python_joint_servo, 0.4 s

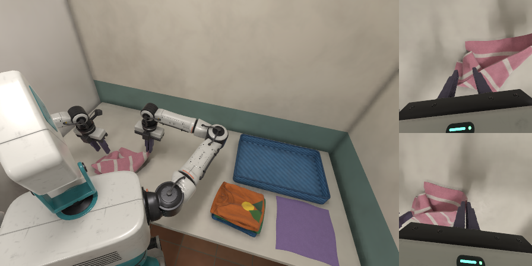R joints 100 54 -88 110 -82 89 90, 446 -218 102, 9 10 -99, -54 -83 -13, 4. L joints 110 15 -104 86 -75 74 35, 506 6 103, 14 -11 -98, -55 -84 1, 44. Torso joints 241. Base. Camera -267 -194 887, 67 -28 -69, -32 -94 7
right.servo_j([1.740, 0.948, -1.543, 1.928, -1.437, 1.561, 1.572])
right.gripper.move(0.004)
left.servo_j([1.923, 0.260, -1.817, 1.500, -1.309, 1.299, 0.615])
left.gripper.move(0.044)
torso.move(0.241)
base.move(0.000, 0.000, 0.000)

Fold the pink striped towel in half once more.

right.servo_j([1.738, 0.955, -1.540, 1.932, -1.435, 1.554, 1.569])
right.gripper.move(0.000)
left.servo_j([1.845, 0.112, -1.811, 1.260, -1.316, 1.280, 0.533])
